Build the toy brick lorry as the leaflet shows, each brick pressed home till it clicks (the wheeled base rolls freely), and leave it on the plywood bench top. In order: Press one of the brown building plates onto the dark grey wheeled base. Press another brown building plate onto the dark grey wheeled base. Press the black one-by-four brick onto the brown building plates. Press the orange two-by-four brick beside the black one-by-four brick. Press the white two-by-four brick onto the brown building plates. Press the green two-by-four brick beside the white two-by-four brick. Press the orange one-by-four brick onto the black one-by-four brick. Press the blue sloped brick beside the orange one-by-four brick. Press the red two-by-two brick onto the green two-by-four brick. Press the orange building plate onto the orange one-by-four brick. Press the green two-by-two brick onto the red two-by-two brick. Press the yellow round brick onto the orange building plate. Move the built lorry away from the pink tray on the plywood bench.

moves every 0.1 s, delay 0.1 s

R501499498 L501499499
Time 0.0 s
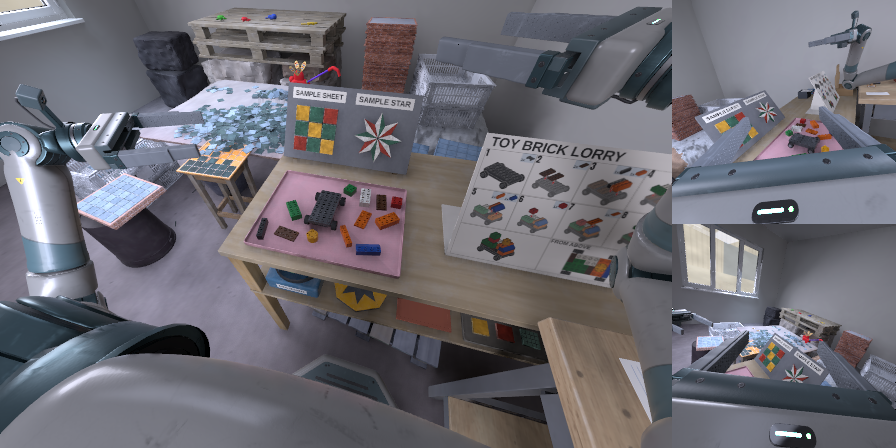C551 R546519350444507583582491556128e631584290 L429560360595507530530499405128e365618283 E516551

E490498
E468492
R501499499 E445486
E436484
E450488
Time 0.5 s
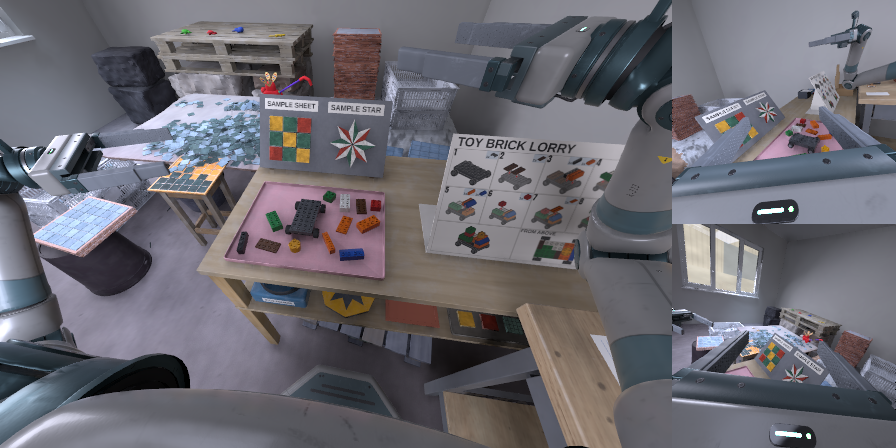C549 R529519355433507574573491567128e621584308 L411561348590507544544499410128e359619262 E508549

hold
hold
hold
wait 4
R501497499 L501497498
R501493499e500495499 L501492498e500493501
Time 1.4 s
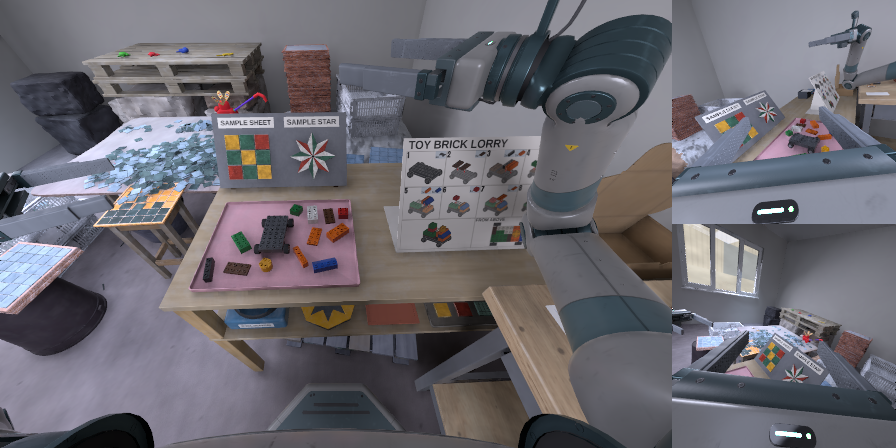C547 R512520357424507564564491577128e610585324 L396561335583507556556499417128e356619243 E500547

R501487498e500489499 L501486498e500487501
R502480498e500482499 L501479499e500480501
R502474498e500477500 L501474499e499476501
R502469499e499471502 L501469499e497471502
R501469499e499471502 L501469499e497471502
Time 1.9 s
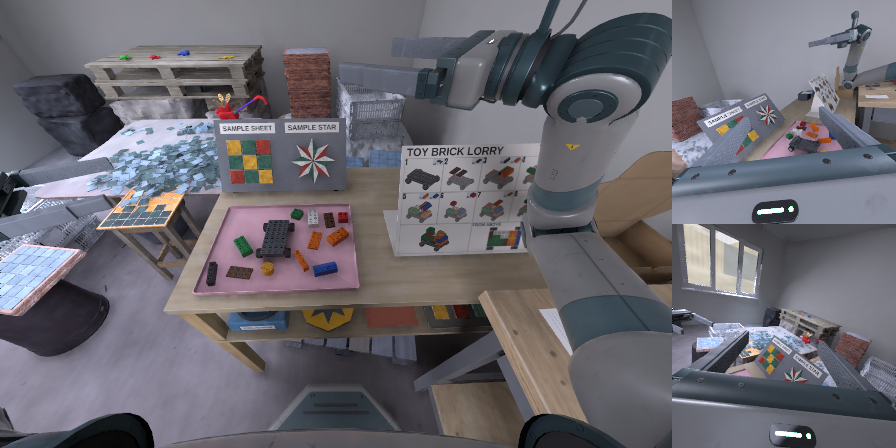C547 R512519357424507564564491577128e610584324 L396561334583507556556499417128e356619243 E500547

R501472499e499474501 L501471499e498473502
R501476498e500478499 L501475499e500476501
R501476498e500478499 L501476499e501476501
R501475498e500477499 L502475498e501476500
R501473499e500476500 L502474498e500475501
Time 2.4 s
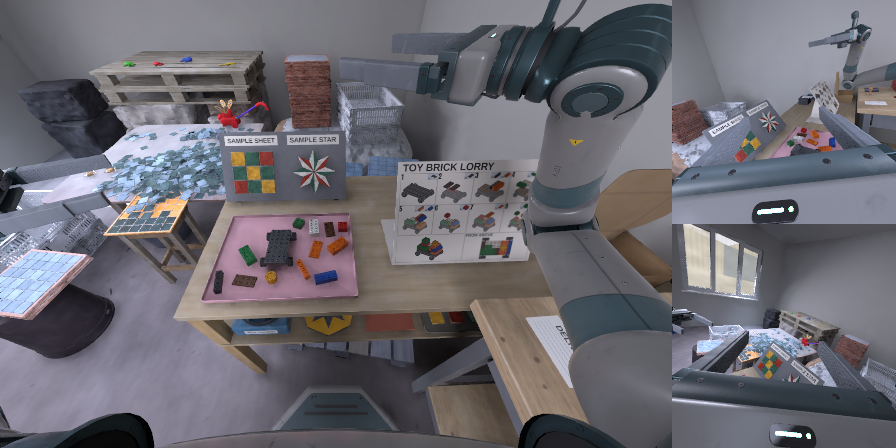C547 R512518357424507564563491577128e609583324 L395559334583507556556499417128e356618243 E500547

R501475499e500478499 L501475498e500476501
R502475499e500478499 L501475499e500475501
R502474498e500476500 L501473499e499474501
R502475498e500477500 L501474499e500475501
R501475498e500477500 L501474499e500475501
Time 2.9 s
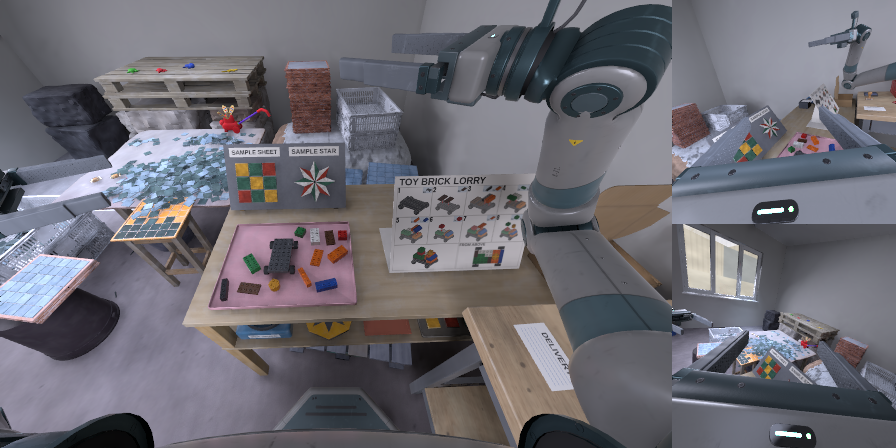C547 R512518357424507564563491577128e610583324 L396560334583507556556499417128e356618243 E500547

R501475499e500477499 L501475499e500475501
R501474499e500477500 L501474499e500475501
R502474499e500477500 L501474498e500475501
R502476498e500478499 L502475498e500476501
R501479498e500482498 L502479499e502478500
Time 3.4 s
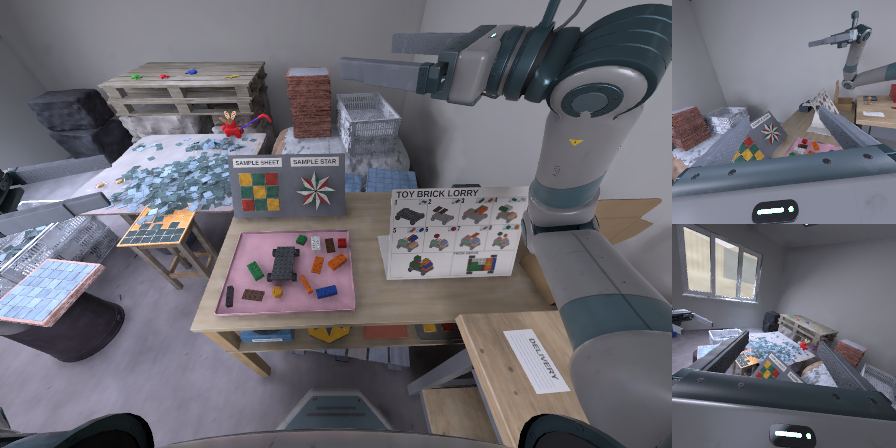C547 R512518357424507564563491577128e610583324 L395559334583507556556499417128e356618243 E500547

R501485498e500487497 L502485499e503483499
L501492499
hold
hold
hold
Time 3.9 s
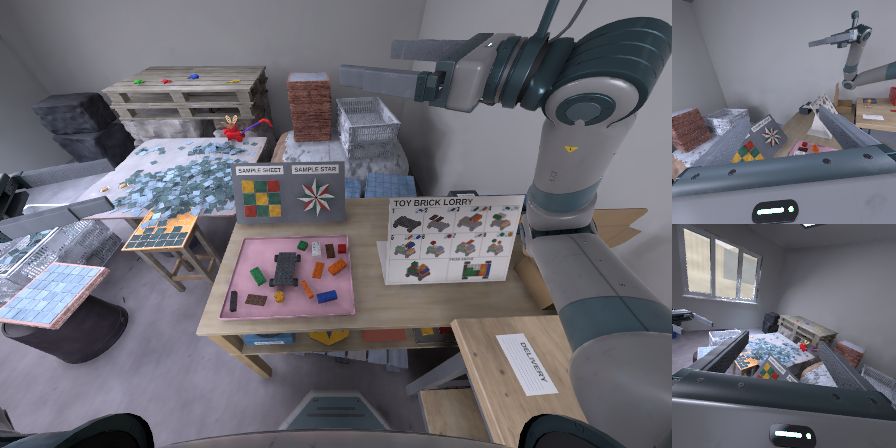C547 R512520357424507564564491577128e610585323 L396562334583507556556499417128e357619242 E500547

hold
hold
L504504498498500501482
L508512498495499503465
L515526499490498506500
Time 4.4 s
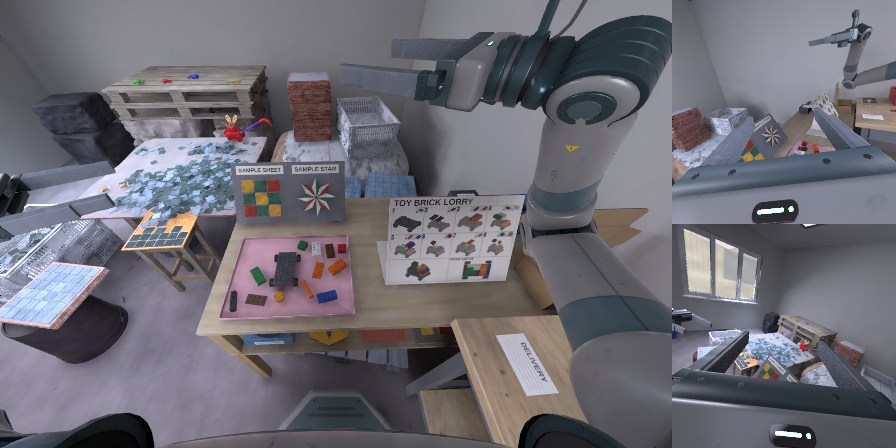C547 R512520357424507564563491577128e610585323 L396562334583508556556498417097e356619242 E500547

L521539499485496509482
L526551499479494512500
L529559498475492514500
L530563497474490515500
L529563497474488516500
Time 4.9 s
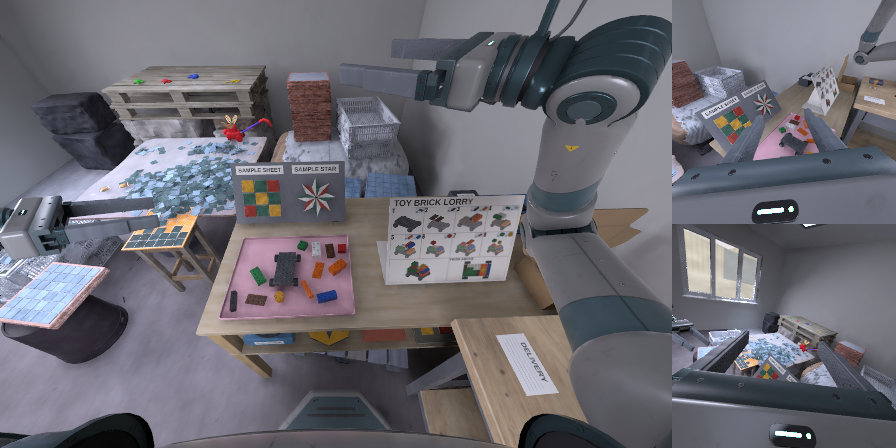C547 R512520357424507564564491577128e610585324 L406584335574538555564485425075e353615234 E500547

L529563498474487517500
L528561497475486517500e476458518
L524555497479486515500
L521547497483486514500
L518543496485486513500e498489543
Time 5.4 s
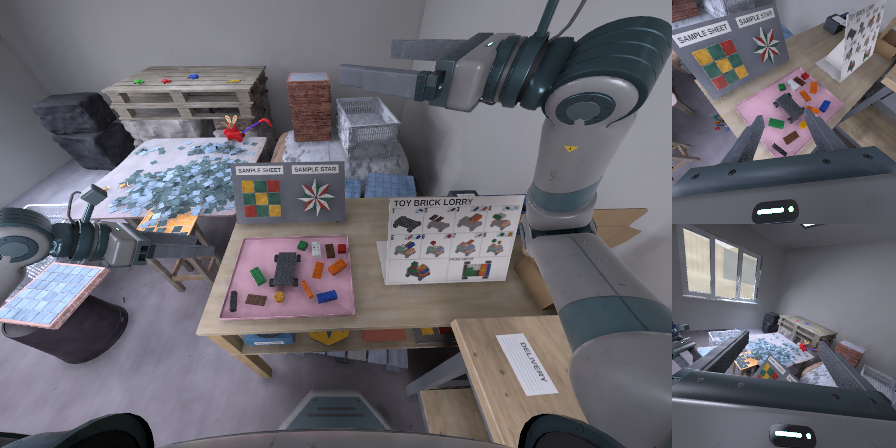C547 R512520357424507564564491577128e610585323 L419612334549573547582478448075e343599236 E500547

L518544496485485514500e514515553
L518546497485485514500e529535559
L520549497486484515500
L520555497487484516500
L519557496490486514500e536530542
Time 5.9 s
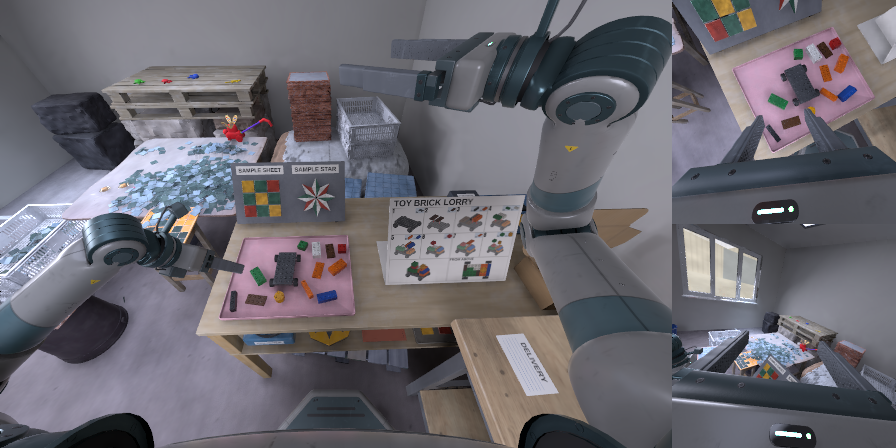C547 R512520357424507564564491577128e610585323 L427634333521591536596489474075e350606258 E500547

L515558497492489511500e525520526
L509551497495493508500e514514510
L505541497e511515497
L502526497e505510493
L500515498
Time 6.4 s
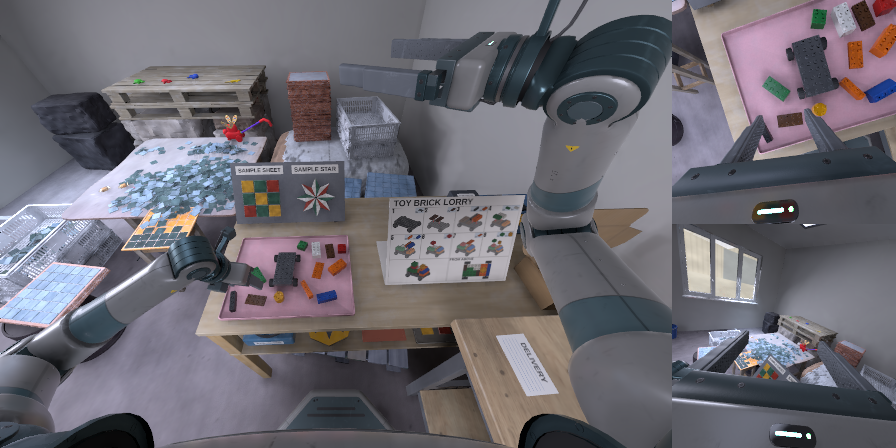C547 R512520357424507564564491577128e609585323 L431657332503596529599500487075e361617269 E500547

L500507499
L501503500
L501501499
hold
L500499499
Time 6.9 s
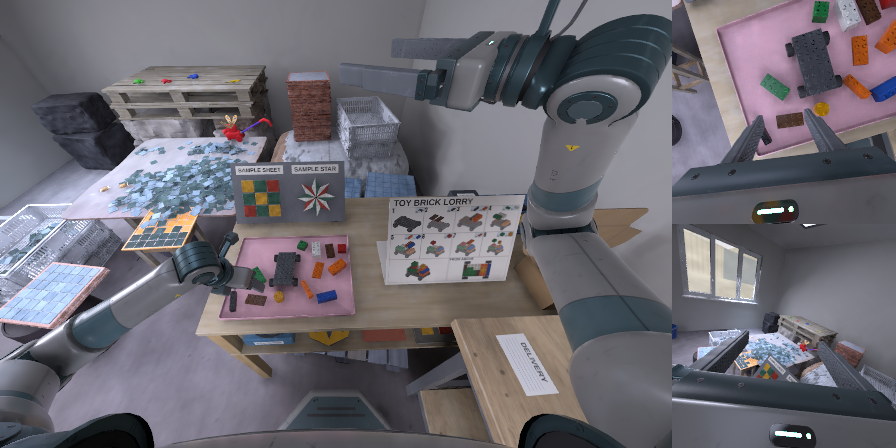C547 R512520357424507564564491577128e609585323 L432660332504596529599500487075e362618267 E500547

hold
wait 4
L501498498
hold
hold
hold
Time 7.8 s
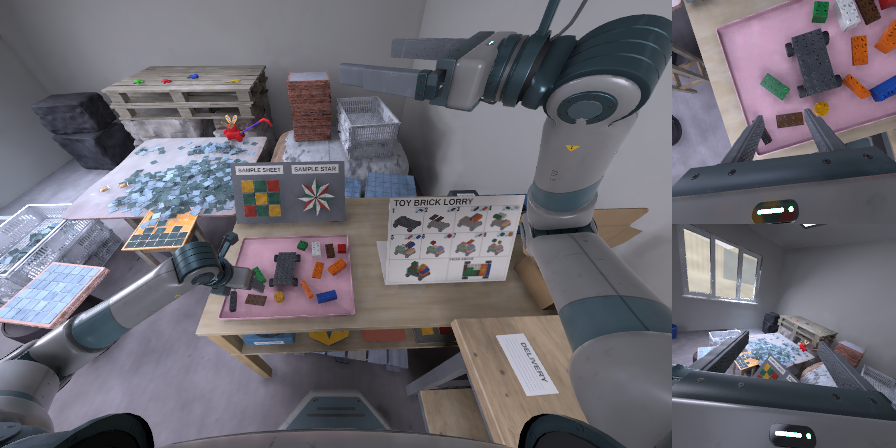C547 R512520357424507564564491577128e609585323 L432660332504596529599500487075e361618267 E500547

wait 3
L502499498
L504500497
L506501496
L506501496
L504503497
L502507498
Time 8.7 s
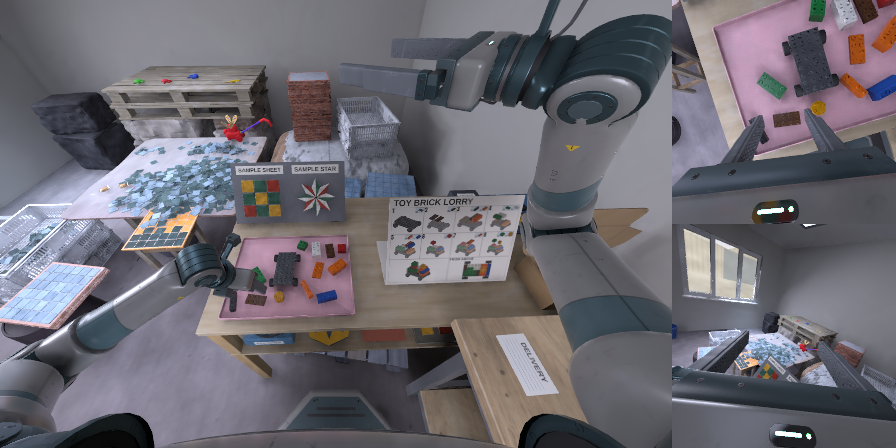C547 R512520357424507564564491577128e609585323 L433660331504596529599500487075e363619267 E500547

L500514499
L500520499
L500523499
L500523499
L500521499
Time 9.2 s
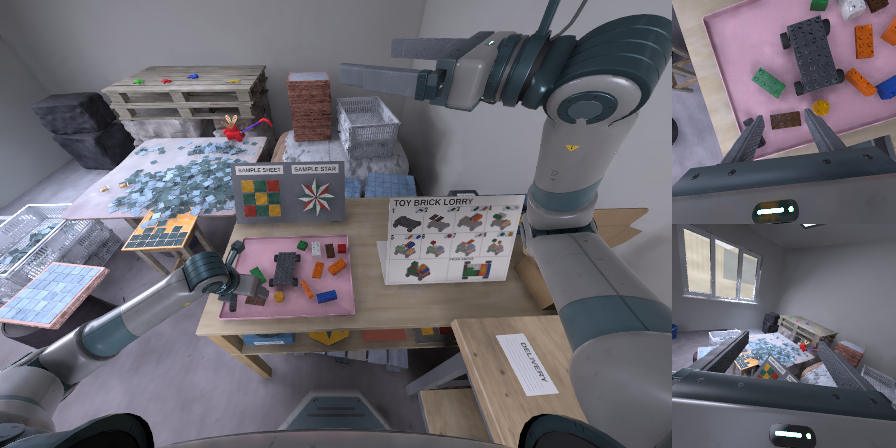C547 R512520357424507564564491577128e609585323 L434668331504596529599500487075e363621264 E500547

L500517499
L500511499
L501505499
L501501499
hold
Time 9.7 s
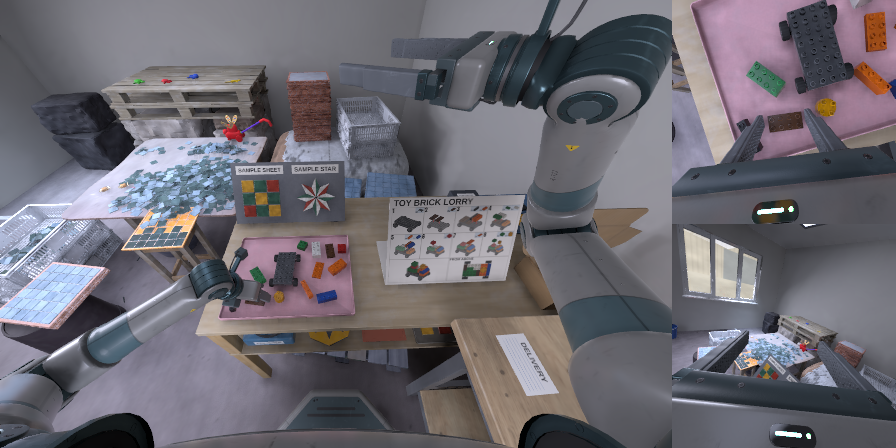C547 R512520357424507564564491577128e609585323 L434675331504596529599500487075e364623261 E500547

hold
L500499499500499500460
L500499499500499500460
L500499499500500500460
L500499499500500500490
L500499499500500500490
L500499499500500500490
hold
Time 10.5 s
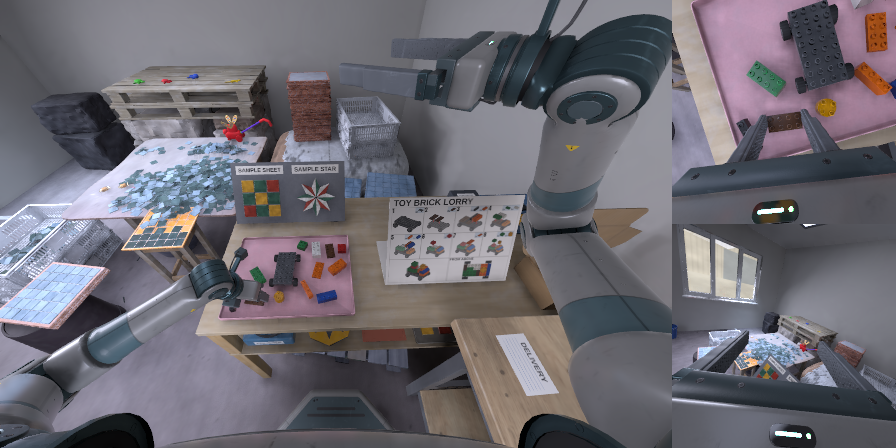C547 R512520357424507564564491577128e609585323 L433675331504596529599500487063e364623261 E500547

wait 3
L501493499
L502485500
L506472503500498500500
L512463507500496500500
R501499499 L525460517500493500500e520496549
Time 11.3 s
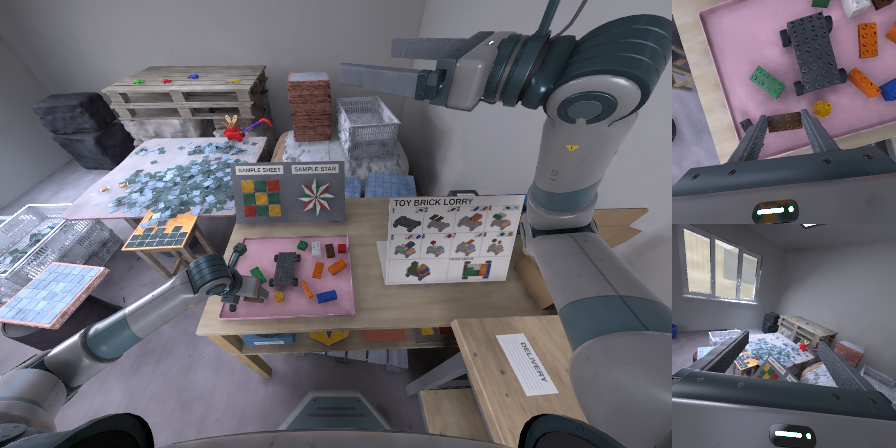C547 R512520357424507564564491577128e609585323 L435668332503596529599500489063e364623264 E500547

L537465525500492500500e526488566
L544478530500492500500e530483571
L543493529500493500500e529482562
L531508521e518484541
L517516511e507487521
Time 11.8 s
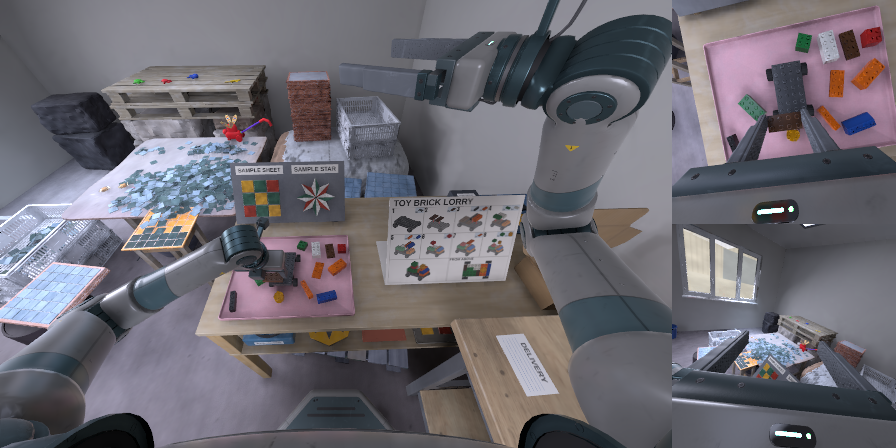C547 R512520357424507564564492577128e609585323 L451658343499596529600501501063e375618289 E500547

L506516503e499494505
L501511499e498499499
L499506499e500501498
L500503499e500501499
hold
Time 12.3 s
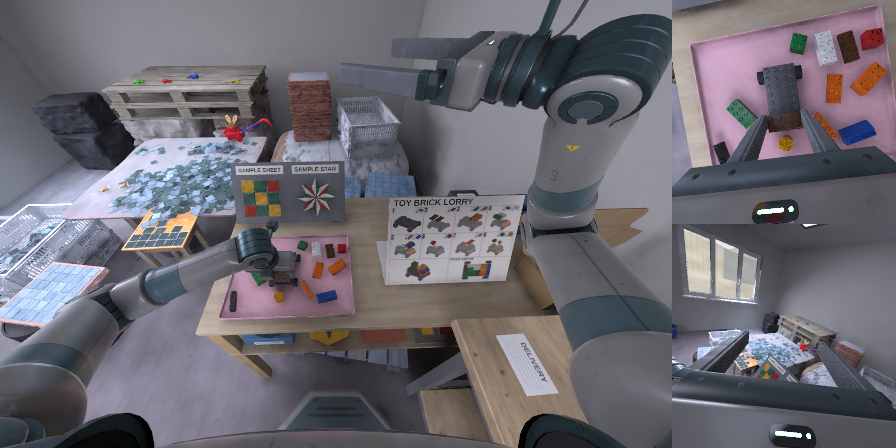C547 R512520357424507564564491577128e609585323 L454664345500596529600500501063e377616294 E500547

hold
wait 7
L500500499500499500500
L501501500
L501502500
L500503499
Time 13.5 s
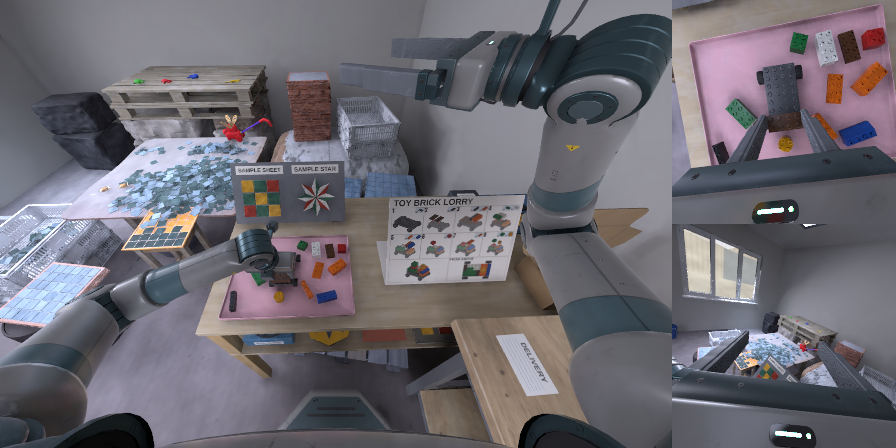C547 R512520357424507564564491577128e609585323 L454664345500596529600500502063e377616294 E500547

L500503499
L500503499
L501502499
hold
L502502499
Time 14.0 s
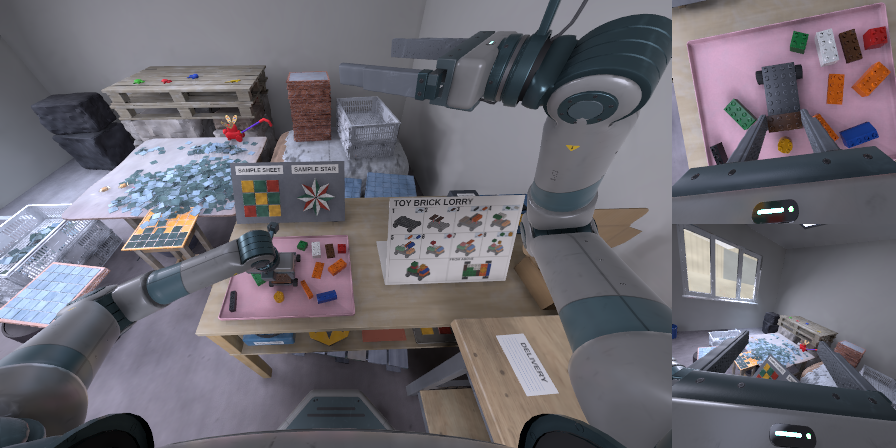C547 R512520357424507564564491577128e609585323 L454666345499596529600500502063e377616294 E500547

L503502499
L502503499
L501503498
L500506498
L499509498499500500500
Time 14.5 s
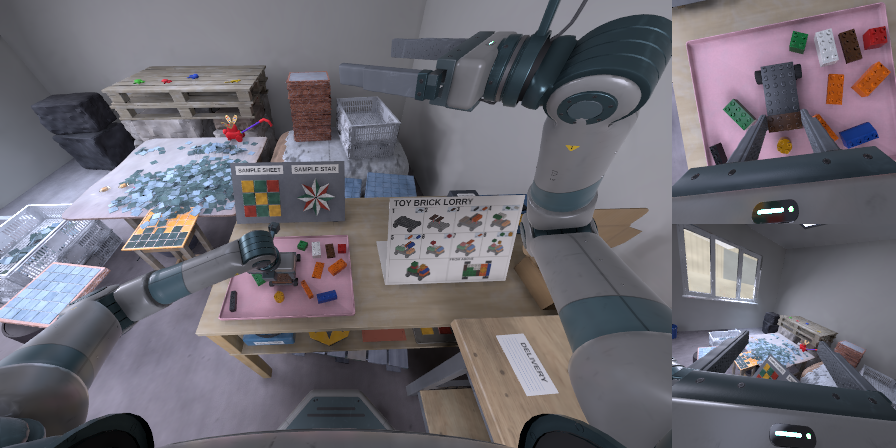C547 R512520357424507564564491577128e609585323 L454666346499596530600500502063e378617294 E500547

L499511498
L499513498
hold
hold
L500506498
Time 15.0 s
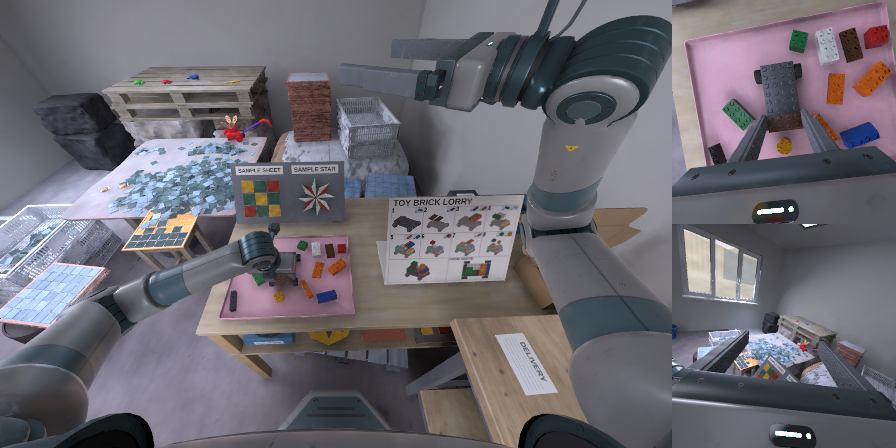C547 R512520357424507564564491577128e609585324 L454667346499596530600500502063e377617294 E500547

L500502498
L500501499
hold
hold
hold
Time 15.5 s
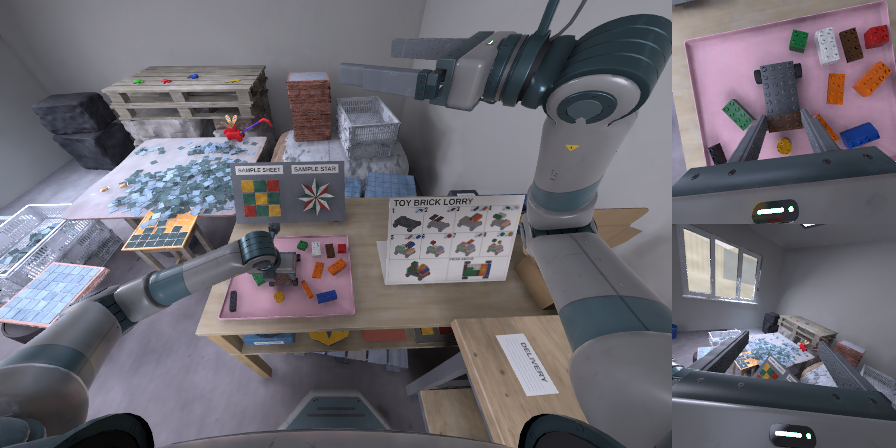C547 R512520357424507564564492577128e609585323 L454667346499596529600500502063e378617293 E500547

hold
hold
hold
hold
hold
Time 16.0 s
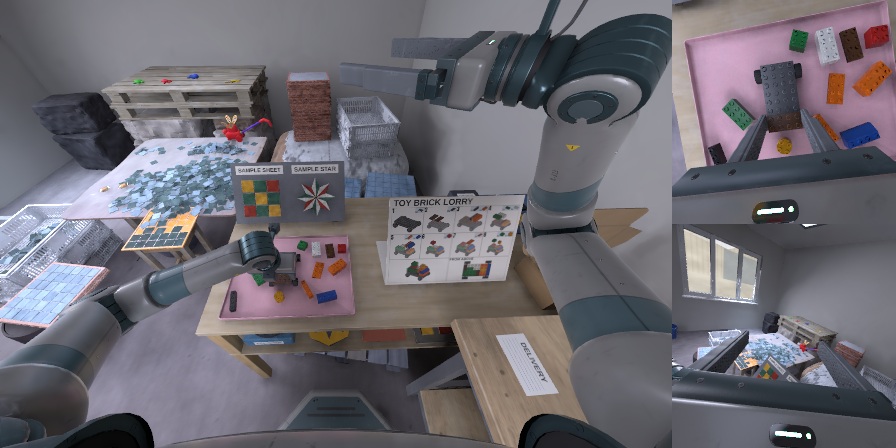C547 R512520357424507564564491577128e609585323 L454667345499596529600500502063e378617294 E500547

hold
hold
hold
hold
hold
L500499499500500500500
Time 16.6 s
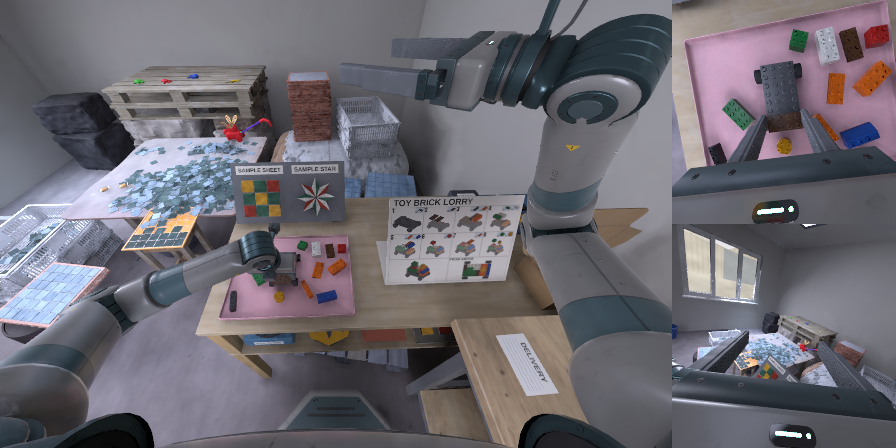C547 R512520357424507564564491577128e609585323 L454667345499596529600500502063e378617293 E500547

hold
hold
hold
L500499499500500500510
hold
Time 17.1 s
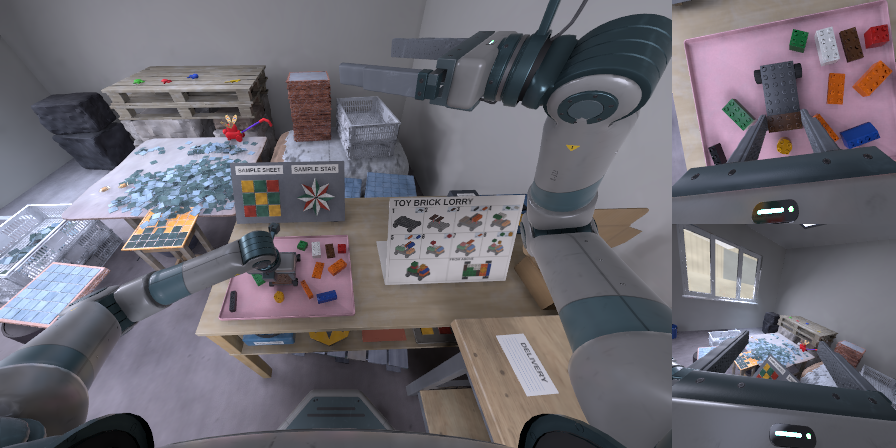C547 R512520357424507564564491577128e609585323 L454667345499596529600500502063e378617293 E500547

hold
hold
L500498499
L500493499
L502486501500501500500
L508479506500504500500
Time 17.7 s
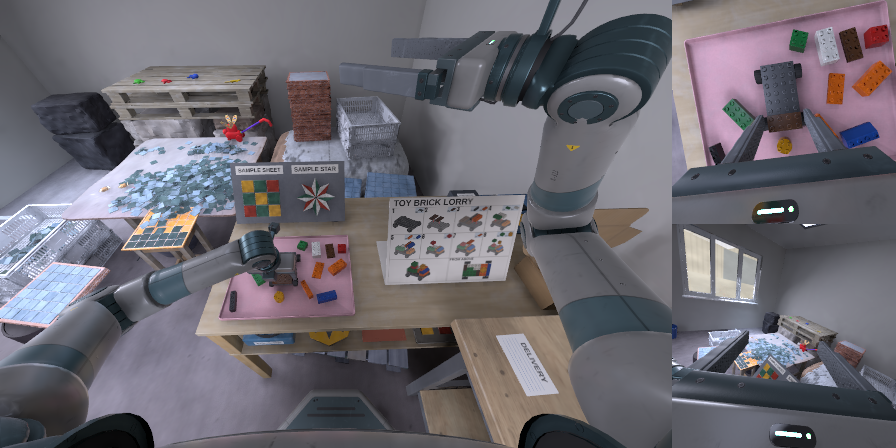C547 R512520357424507564564491577128e609585323 L454666345499596529600500502073e378617294 E500547

L516476512499510501507
L524479518498518501500
L530486522496527501500
L533491525496535500500
L534494525497540499500
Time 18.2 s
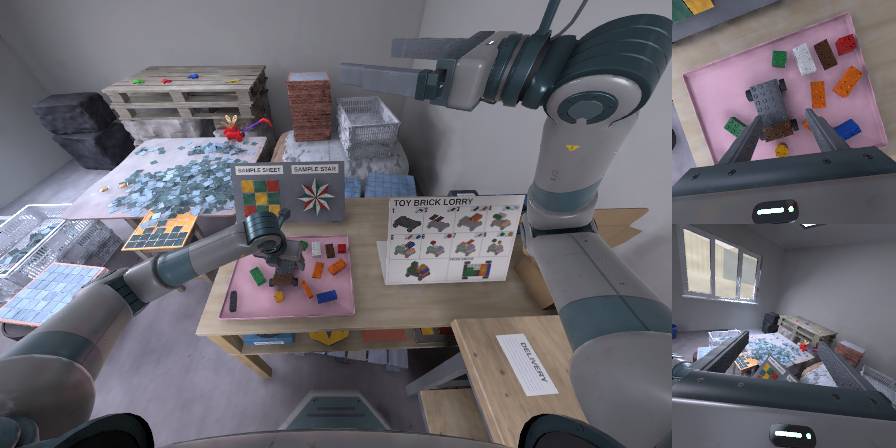C547 R512520357424507564564491577128e609585323 L462658351504597526598501481080e383612303 E500547

L533496525499542498500
L533497524500542497500
L534498525501542496500
L534500525502542495500
L534501525504541495500
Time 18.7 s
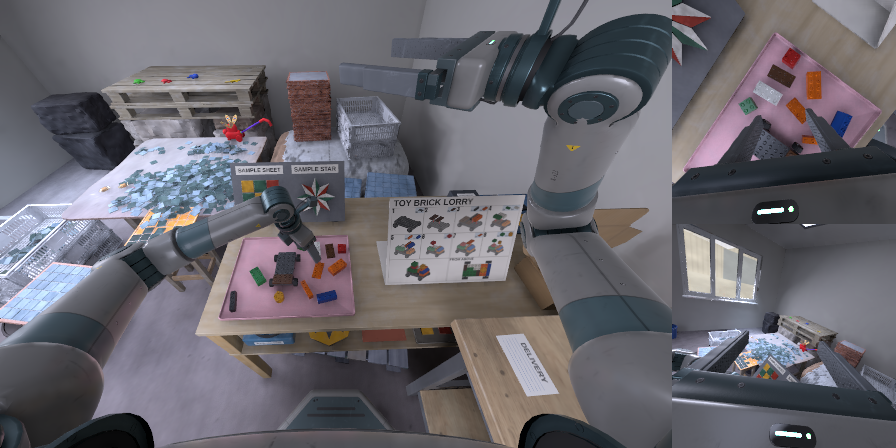C547 R512520357424507564564491577128e609584323 L477656363520597515567498426080e390604314 E500547

L533504525505537495500
L531509524505529495500
L526514521504520496500
L518519514
L510519507502504499500
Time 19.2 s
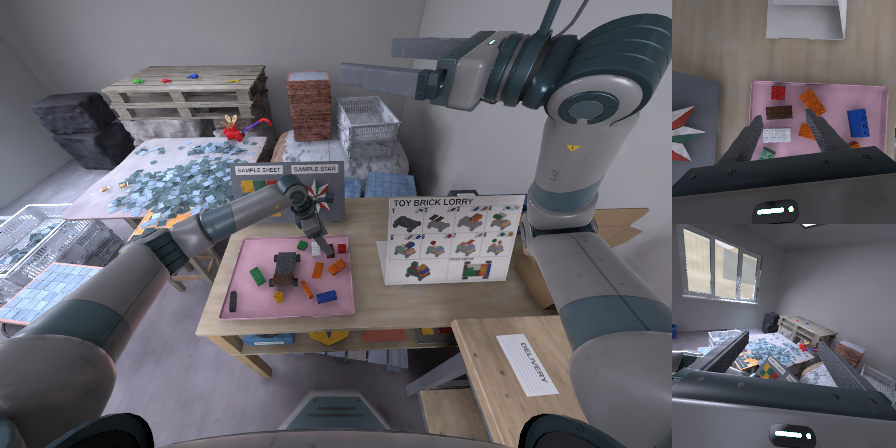C547 R512520357424507564564491577128e609584323 L492660375533594506521499402080e401602321 E500547

L504515502
L501508500
L499503500
L499501499500500500500
hold
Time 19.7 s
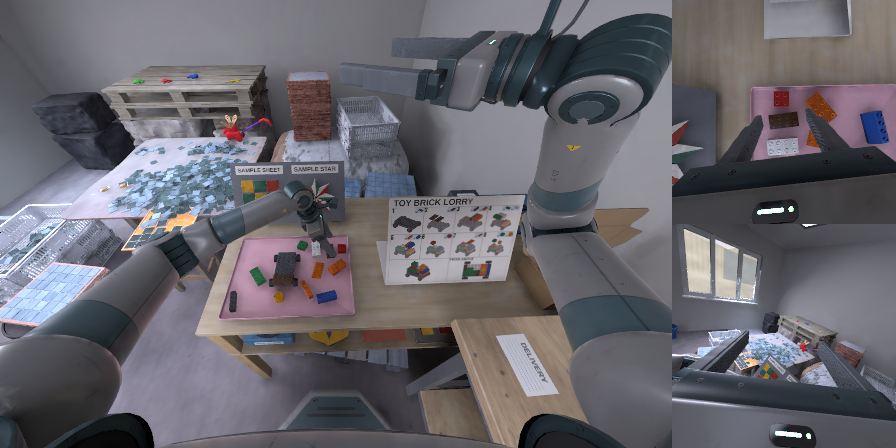C547 R512520357424507564564491577128e609584323 L495666377534594506517500401080e404604321 E500547

hold
hold
hold
hold
L499499499
hold
hold
L499499499
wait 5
L500502500
L501505501
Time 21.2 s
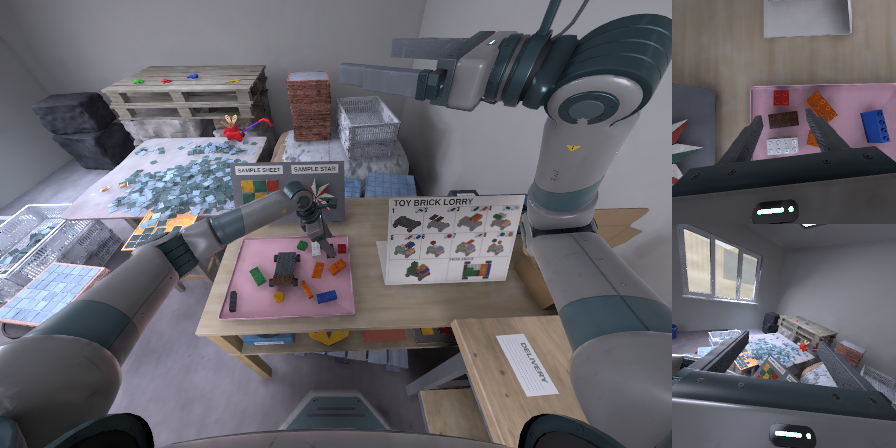C547 R512520357424507564564491577128e609584323 L494666377534594506517500401080e404604321 E500547

L501511502500501499500
L501515502
L500517501
L500515499
L499510499
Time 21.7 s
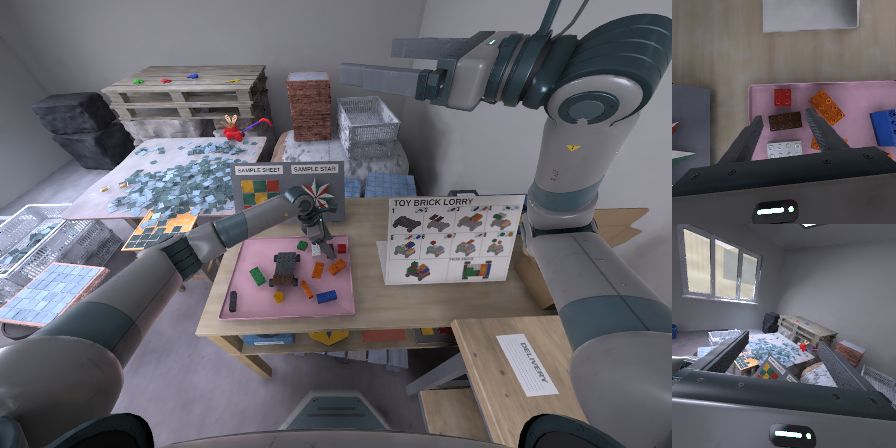C547 R512520357424507564564492577128e609584323 L495672378534594505516500401080e405606320 E500547

hold
L500501499
hold
hold
hold
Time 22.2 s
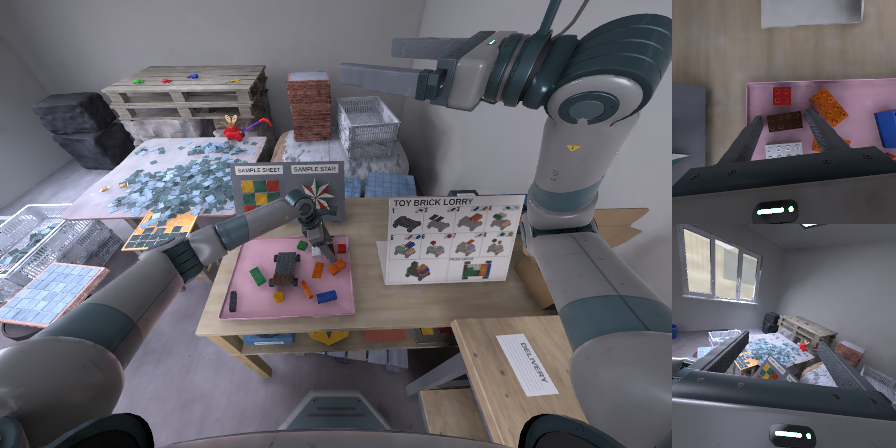C547 R512520357424507564564491577128e609584323 L494675378534594506516500401080e406607320 E500547

L500498499500500500460
L500498499500500500460
L499498499500500500460
L499499499500500500490
L499499499500500500490
L500499499500500500490
hold
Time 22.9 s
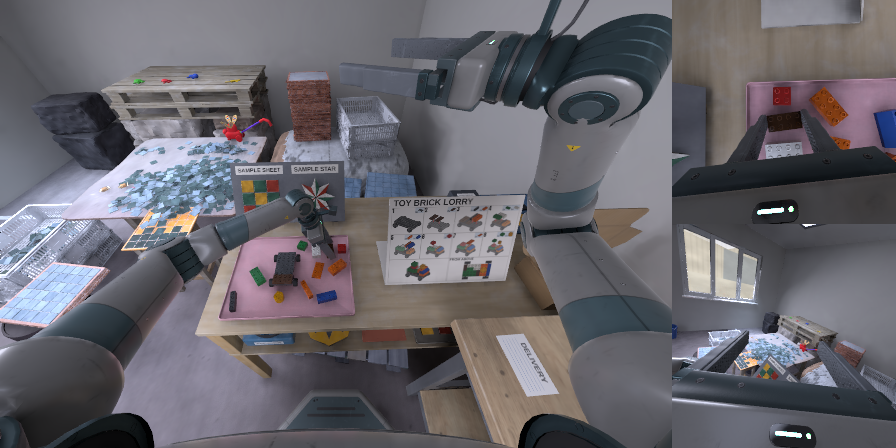C547 R512520357424507564564491577128e609584323 L494674378534594505516500401063e406607320 E500547

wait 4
L500494499
L499487499
L494478496500497500500
L488473493500493500500
L480473489500485500500
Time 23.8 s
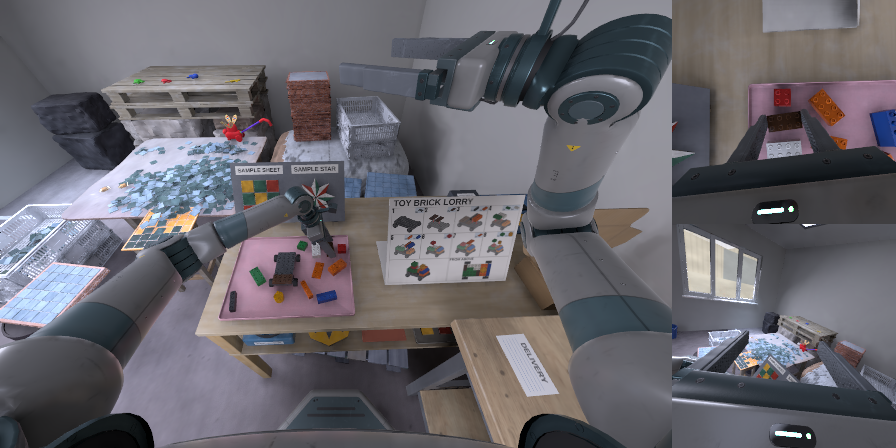C547 R512520357424507564564492577128e609584323 L494671378534594506517500401063e405606320 E500547

L475476486500476500500
L470481484500467500500
L467484483500461500500
L466486483500459500500
L465488482499458500500
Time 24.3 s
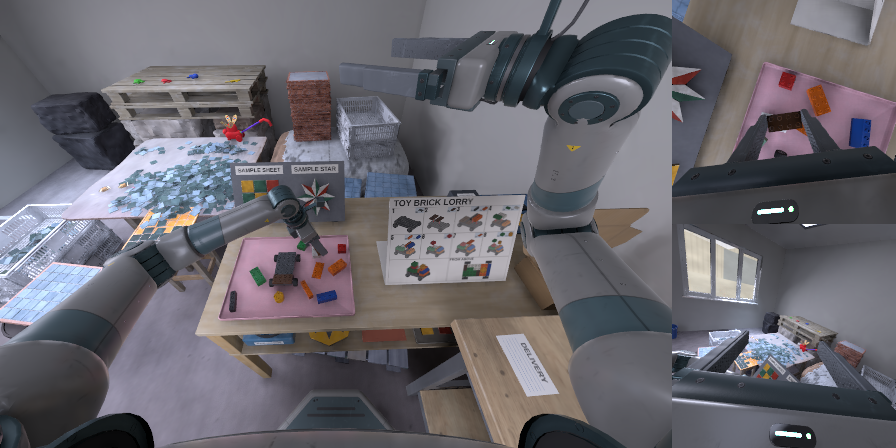C547 R512520357423507564563491577128e609584323 L483661372529594519554500416063e392606314 E500547

L465489482499457500500
L464490482500457500500
L464492481500458501500
L464495480500461501500
L465500479500468500500
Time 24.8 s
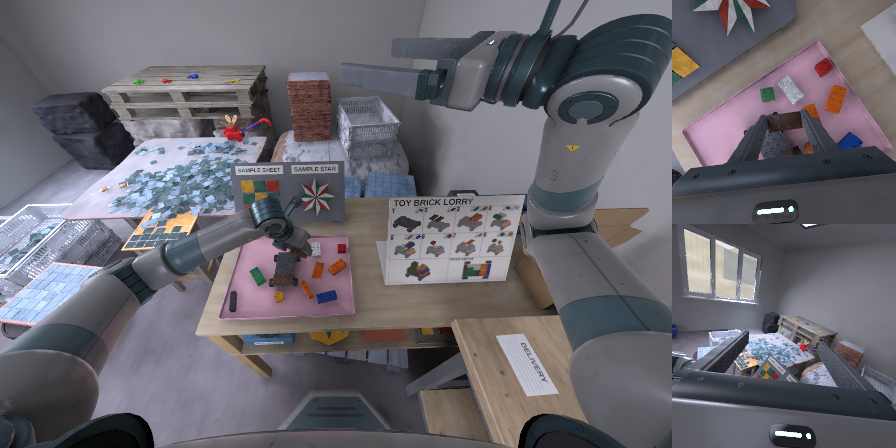C547 R512520357424507564563491577128e609585323 L467656364511594533595500467063e384610305 E500547

L467505480500476500500
L475511485500486500500
L485516490
L493516495
L498511498
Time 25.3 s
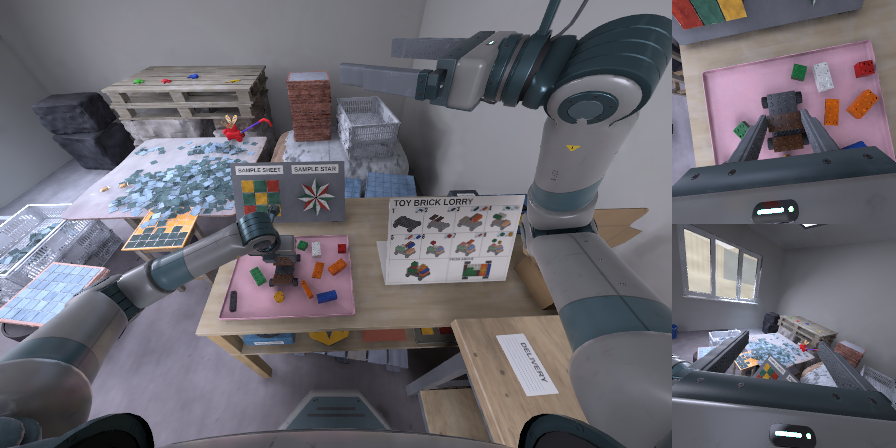C547 R512520357424507564563491577128e609585323 L454659357500594535600500501063e379614298 E500547

L500506499
hold
hold
hold
hold
hold
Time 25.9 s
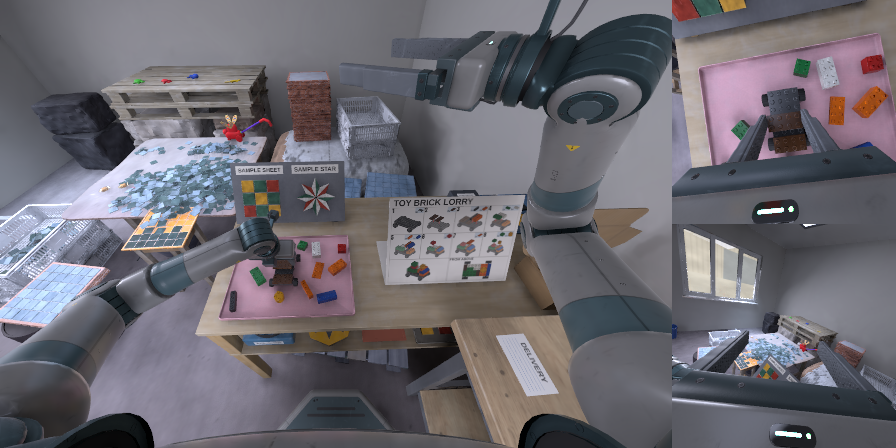C547 R512520357424507564564491577128e609585323 L453662356500594535600500501063e379615296 E500547

L501499500
hold
hold
L501499499
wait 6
L500500500500499501500
L501501500
